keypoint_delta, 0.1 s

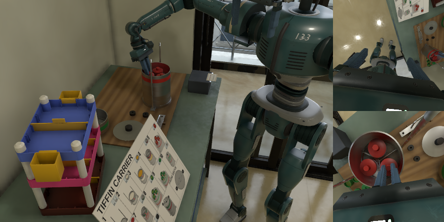R -93 730 1303, 29 94 -16, -53 1 -85, 14. L 235 329 835, 0 100 0, -66 0 75, 110. Base. Camera 916, 0 60 80, 100 1 0

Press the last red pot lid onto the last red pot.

R501511501494500487508500510 L500500500 B500500500
